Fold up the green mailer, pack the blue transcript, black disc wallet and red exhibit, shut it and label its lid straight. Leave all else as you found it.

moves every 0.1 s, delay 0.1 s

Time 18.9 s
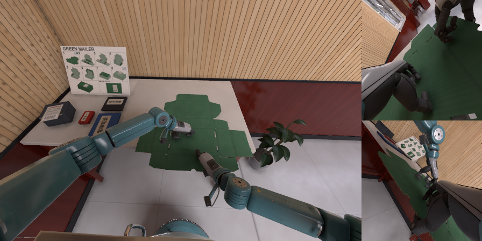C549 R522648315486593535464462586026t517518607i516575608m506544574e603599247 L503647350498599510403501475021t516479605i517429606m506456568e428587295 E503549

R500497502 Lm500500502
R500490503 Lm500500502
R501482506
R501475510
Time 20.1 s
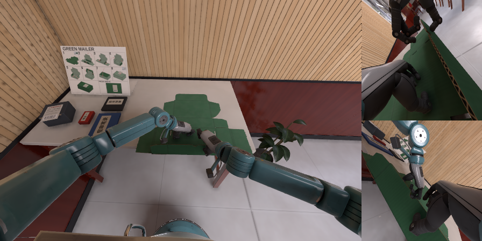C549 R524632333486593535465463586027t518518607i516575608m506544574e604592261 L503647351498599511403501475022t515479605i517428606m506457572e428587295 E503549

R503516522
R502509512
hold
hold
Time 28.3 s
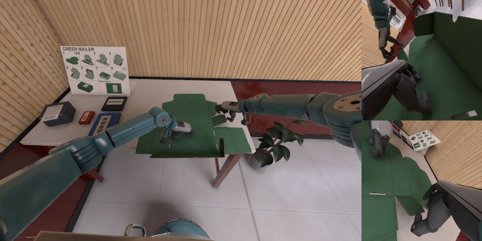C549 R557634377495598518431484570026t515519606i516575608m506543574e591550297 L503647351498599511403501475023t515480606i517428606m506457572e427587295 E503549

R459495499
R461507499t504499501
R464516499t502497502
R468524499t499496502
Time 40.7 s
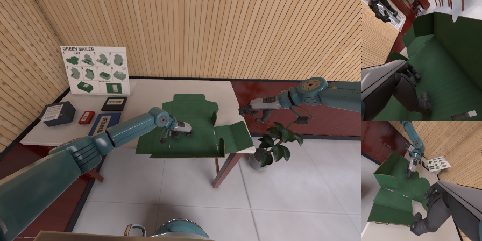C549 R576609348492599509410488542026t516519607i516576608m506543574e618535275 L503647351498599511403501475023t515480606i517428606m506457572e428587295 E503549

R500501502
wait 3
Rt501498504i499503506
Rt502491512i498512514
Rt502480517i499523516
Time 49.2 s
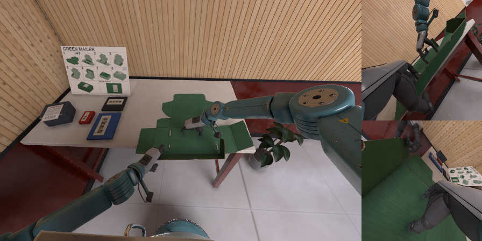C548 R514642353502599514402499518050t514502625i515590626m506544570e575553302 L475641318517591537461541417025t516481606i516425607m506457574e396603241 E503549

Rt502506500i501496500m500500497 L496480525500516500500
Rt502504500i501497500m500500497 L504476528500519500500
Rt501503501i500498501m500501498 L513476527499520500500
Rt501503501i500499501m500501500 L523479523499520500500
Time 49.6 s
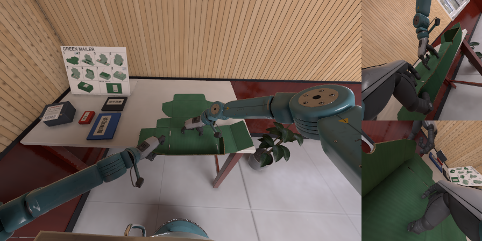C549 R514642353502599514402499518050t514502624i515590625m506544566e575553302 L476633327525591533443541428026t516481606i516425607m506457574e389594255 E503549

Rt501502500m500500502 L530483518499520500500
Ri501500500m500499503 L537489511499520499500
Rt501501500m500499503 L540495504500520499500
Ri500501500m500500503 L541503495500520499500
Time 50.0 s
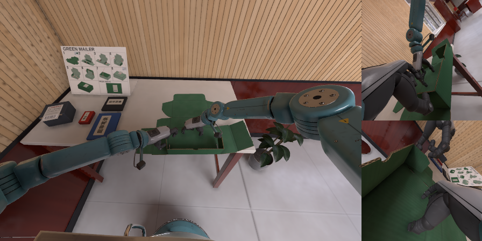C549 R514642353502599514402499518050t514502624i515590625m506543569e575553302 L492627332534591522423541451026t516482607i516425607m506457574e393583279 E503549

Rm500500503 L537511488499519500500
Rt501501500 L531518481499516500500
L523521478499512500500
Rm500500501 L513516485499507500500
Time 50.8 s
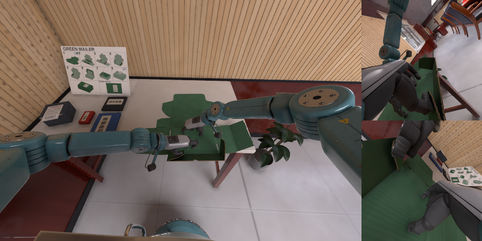C548 R514642353502599514402499518050t513502624i515590625m506543572e575553302 L507630323537592511411538477026t516481606i516425607m506457574e402576292 E503549

L497489491501509511500e504469516
L496499482502508513500e504485508
L496506478502508514500e506494505
L496515479503508514500
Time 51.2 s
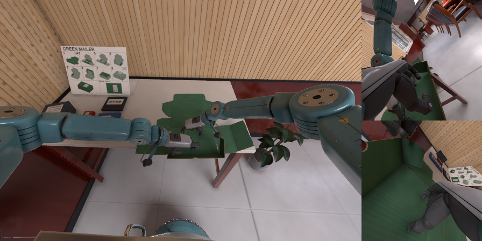C549 R514642353502599514402500518050t514502624i515590625m506543572e575553302 L505626317522597510403523490026t516481606i516425607m506457574e404562300 E503549

L495523482503507514500
L495530490502505511500
L497531501501503507500
L498516515501502504500
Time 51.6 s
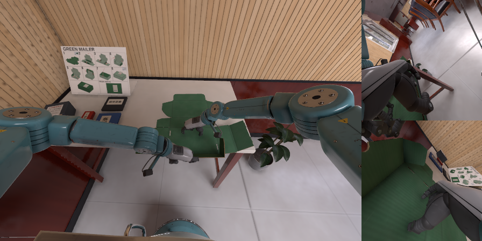C548 R514642353502599514402500518050t514502624i515590625m506543572e574553302 L502636311505599513400505500026t516481606i516425607m506457574e408564301 E503549

L499499527
L498495537
L497498537
L498503525e509488507
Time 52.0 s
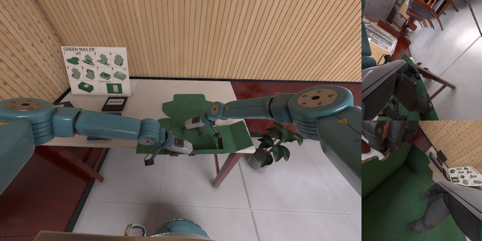C548 R514642354502599514402500518050t513502624i514590625m506543572e574553302 L502634322505599516400505502025t516481606i516425607m506457574e411558305 E503549

Lm500499501
hold
hold
L491489503497495495500
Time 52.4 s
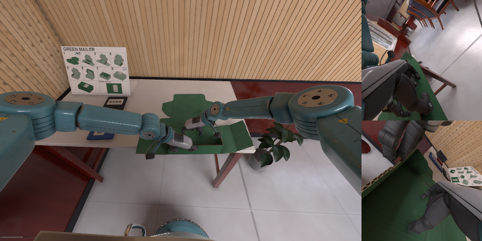C548 R514642354502599514402500518050t513502624i514590625m506543572e574553302 L502634324505599515400505502026t516481606i516425607m506457574e413557306 E503549

L484475503495492489500m500499502
L482471507495491486500m500500501
L481477514496491487500m500501500
L480485521497490490500
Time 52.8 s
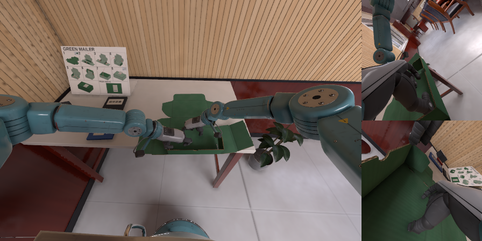C548 R514642354502599514402500518050t513502624i515590625m506543572e574553302 L495623326521597511403522489026t517481606i516425607m506456575e399554300 E503549

L479492526497489493500
L479500531498488495500
L479505536498487498500e495501496
L478512540498486501500e501499501
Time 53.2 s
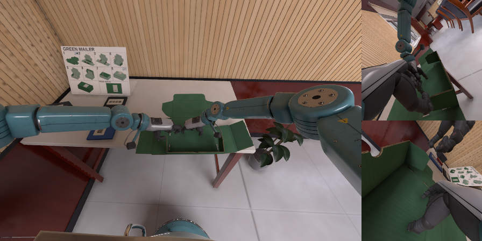C548 R514642354502599514402500518050t513502624i515590625m506543572e574553302 L488621336527596512408529474025t517481606i516425607m506457575e394554296 E503549

L478516543499485503500
L478518545499485504500
L478520546499485505500
L478521547499485505500
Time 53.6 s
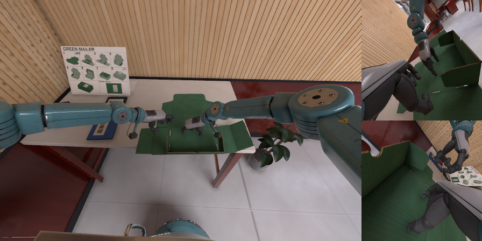C549 R514642354502599514402500518050t513502624i515590625m506543572e574553302 L478627354520597515415524454025t517481606i516425607m506457575e396555297 E503549

L478520547499485505500
L478520547499484505500e523507512
L479521544499485505500e526509511
L488520529500491503500e521512507
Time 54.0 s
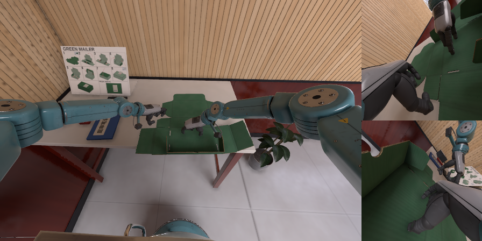C549 R514642354502599514402500518050t513502624i515590625m506543572e575552302 L469635373509598516426518435025t517481606i516425607m506457575e404559301 E503549

L497520512500497502500
L502521503
L503519502
L502514502
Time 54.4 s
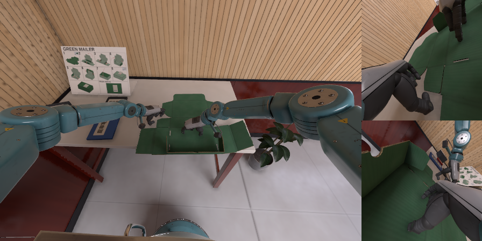C549 R514642354502599514402500518050t513502624i515590625m506543572e574553302 L467644378506598516429516431025t517481606i516425607m506457575e412566303 E503549

L501510502
L502507503
L502507502
L503505502
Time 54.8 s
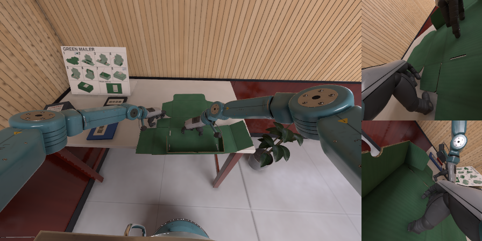C549 R514642354502599514402500518050t513502624i515590625m506543572e574553302 L468646378506598517429516431025t517481606i516425607m506457575e413568302 E503549

L505503502
L507503502
L507503502
L507503502t501500500
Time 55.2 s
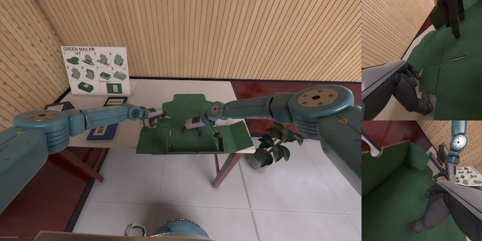C548 R514642354502599514402500518050t513502624i515590625m506543572e575553302 L469647378505598517429515431026t515482606i516425607m506457575e415568303 E503549

hold
hold
Lt503499500
L505503501
L505500501t504498500
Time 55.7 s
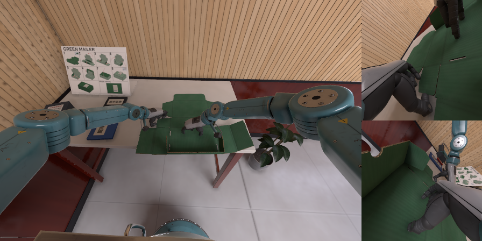C548 R514642354502599514402500518050t513502624i515590625m506543572e575553302 L470647378505598517429515431027t514483607i516425607m506457575e415568303 E503549

L506497502
L506495502t505498499
L507492502t506497498
L512482502
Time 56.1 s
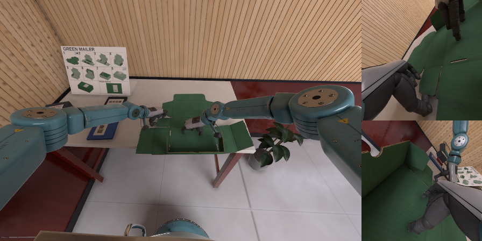C549 R514642354502599514402500518050t513502624i515590625m506543572e575553302 L470645378505598517429516431027t514483607i516425607m506457575e414566303 E503549

L519472502e500474509
L527470501t507497498e506474510
L533476501t507497499e512483508
L539486501e519492508
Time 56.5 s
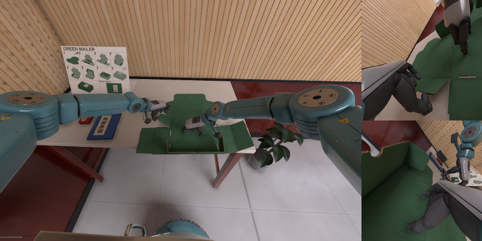C548 R515642354502599514402499518050t513501624i514589625m506543572e575553302 L476632378506598517429516431025t515481606i516425607m506457575e414557306 E503549

L540496501t506499500
L538508501
L536517501t503503501
L533522502t500504501
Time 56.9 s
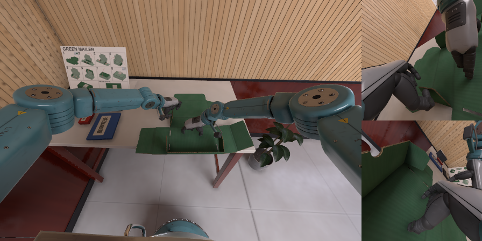C549 R514642354502599514402500518050t513502624i514590625m506543572e575552302 L494631377506599516429515431023t521479605i516425607m506457575e426557309 E503549

L529524503t498503501
L524530503t497503501
L518531503t497502501
L510521503t497501501
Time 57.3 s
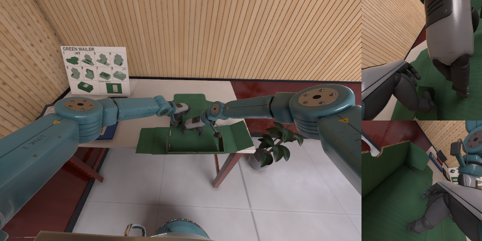C549 R514642354502599514402500518050t513502624i514590625m506543572e575552302 L504642377506599516429516431026t519482606i516425607m506457575e440566308 E503549

Lt497501500
L500503502t498500500
Lt498500500
hold
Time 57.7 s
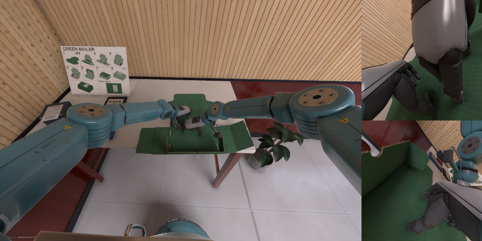C548 R514642354502599514402500518050t513502624i514590625m506543572e575552302 L505643377506598517429516431027t516482606i516425607m506457575e442567307 E503549

L499499503
L494483503e486483506
L488465502e472470509
L478463499500500499500t501499500
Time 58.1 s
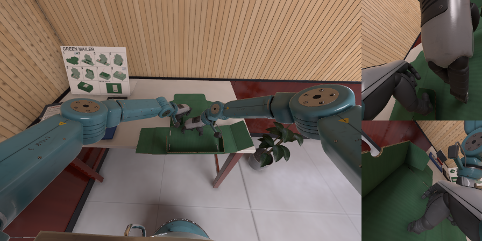C549 R514642353502599514402500518050t513502624i514590625m506543572e574552302 L503636378506598517429516431027t515482607i516425607m506457575e436561309 E503549

L470470496500501499500
L464478491500502499500
L463485486500502498500
L462493481501502497500
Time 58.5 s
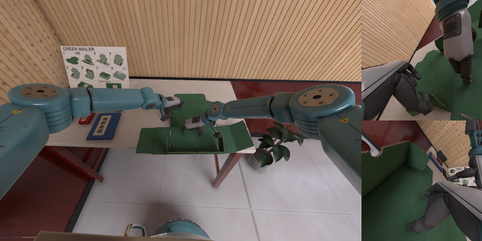C549 R514642354502599514402500518050t513502624i514590625m506543572e575552302 L489625374508598518428518433026t516481607i516425607m506457575e416553308 E503549

L461500476502503496500
L461507471502504495500
L462511467502505495500
L463514464503505495500
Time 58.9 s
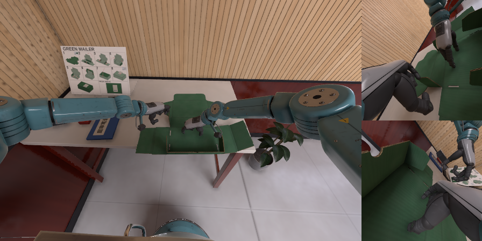C549 R514642354502599514402500518050t513502624i514590625m506543572e575552302 L474625363515597521427525437026t516481607i516425607m506457575e400555300 E503549

L463515463503505495500
L463515463502506494500
L464515464502506494500
L464516464503505495500
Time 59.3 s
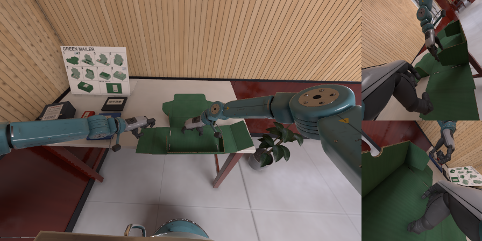C549 R514642354502599514402500518050t513502624i514590625m506543572e575552302 L456631345525593525424535445026t516481607i516425607m506457575e379557281 E503549

L466517466503504495500
L480523479501503497500
L496529494
L503532502
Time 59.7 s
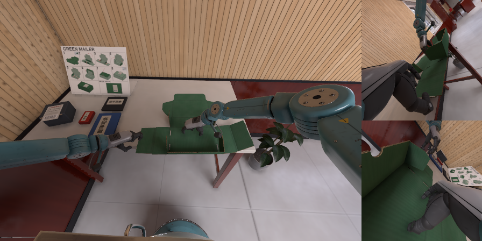C548 R514642354502599514402500518050t513502624i514590625m506543572e575553302 L447638335531591527424540450026t516481607i516425607m506457575e374558273 E503549

L504530503
L508519502
L513508502
L516502502
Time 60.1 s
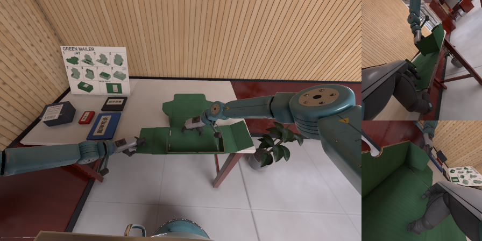C549 R514642354502599514402500518050t513502624i514590625m506543572e575552302 L451648335531592526423540450026t516481607i516425607m506457575e379567275 E503549

L515501502
L509501502
hold
hold
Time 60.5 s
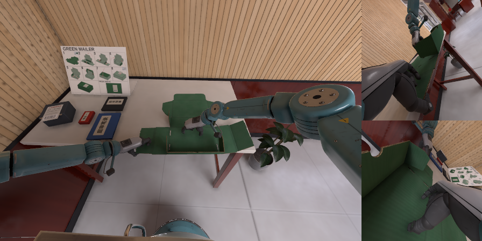C549 R514642354502599514402500518050t513502624i514590625m506543572e575552302 L455648335530592526423540450026t516481607i516425607m506457575e380569275 E503549

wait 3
L500502501
hold
L500502501
hold
hold
L502486502
L503470502
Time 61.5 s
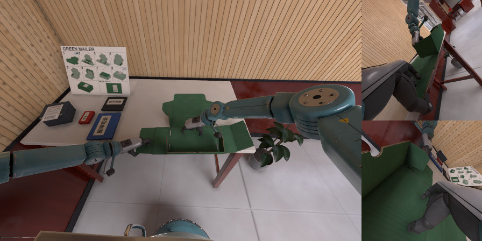C549 R514642354502599514402500518050t513502624i514590625m506543572e575552302 L455648335530592526423540450026t516481607i516425607m506457575e380570274 E503549

L506463502
L510465502
L514466502
L518468502
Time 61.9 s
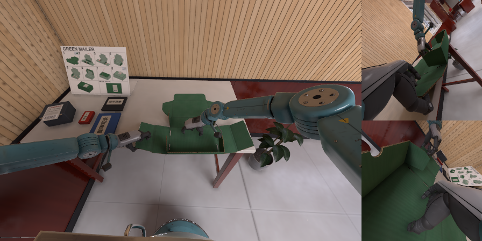C549 R514642354502599514402500518050t513502624i514590625m506543572e575552302 L457634335530592526423540449026t516482607i516425607m506457575e376563273 E503549

L522470502
L525473502
L528476502500500499500
L528480502
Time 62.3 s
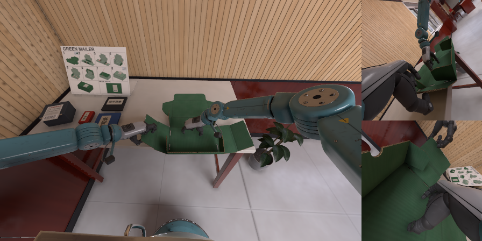C549 R514642354502599514402500518050t513502624i514590625m506543572e575552302 L466620335530592526423540449026t516482607i516425607m506457575e376563273 E503549

L518488502t500500499
hold
hold
Lt501500500
